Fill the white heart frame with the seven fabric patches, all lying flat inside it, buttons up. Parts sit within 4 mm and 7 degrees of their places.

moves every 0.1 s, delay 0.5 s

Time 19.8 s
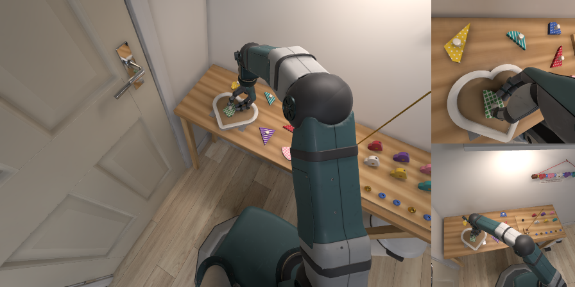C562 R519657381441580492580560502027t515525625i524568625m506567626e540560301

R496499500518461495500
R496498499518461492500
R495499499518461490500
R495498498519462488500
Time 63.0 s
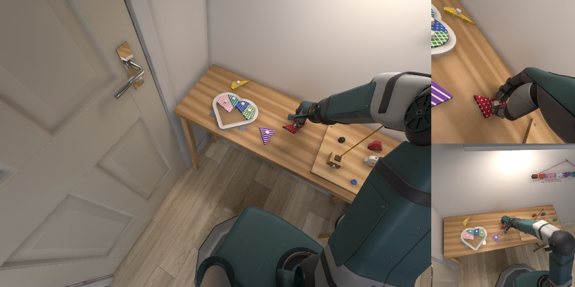C562 R581661359499600495525505597014t515532625i524561626m506561626e564539279

Rt500506498i500499499m500496498
R500498499t500509498
R499485500499499499500
R498472501498495498500t500506499
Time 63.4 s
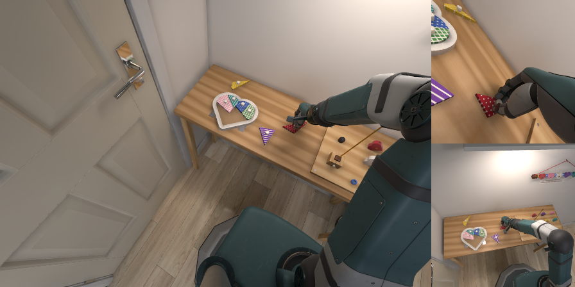C562 R581663360499600495525505597008t515533625i524557625m507557626e564539280

R493469504494485493500i499498500
R488476507490475489500
R485486509488469487500
R484495508488467487500
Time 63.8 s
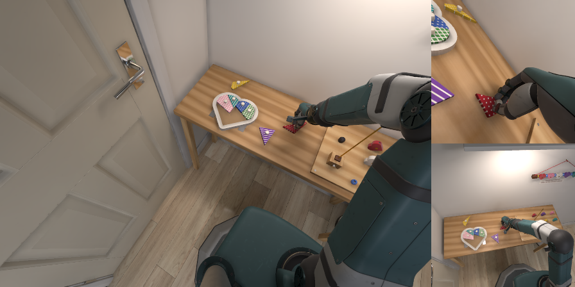C562 R581661359499600495525505597007t515535624i524556625m507557626e564538279

R484500507488467488500
R484502507488466489500
R484503506489466489500
R485507505490467490500
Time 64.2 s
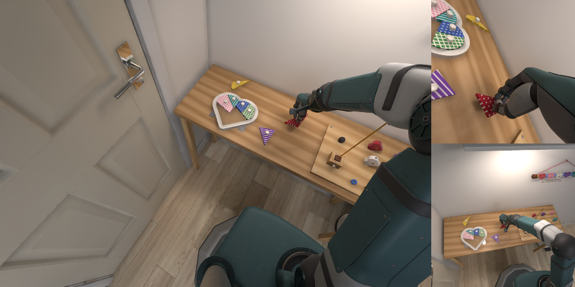C562 R578651361516598485496515599007t515535625i524556625m507557626e561536276

R487516504491472492500
R490525503493478495500
R494526502496487497500
R498521501
